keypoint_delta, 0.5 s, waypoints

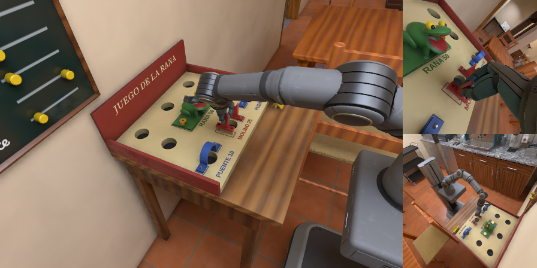R 33 536 605, -1 100 0, 47 0 88, 7, tips 12 28 105, 18 47 106, 3 48 105. Base. Camera 623, -5 70 71, 100 8 0

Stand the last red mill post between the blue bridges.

R501512501503500507497500495t501517494i499488495m500494497 B500500500
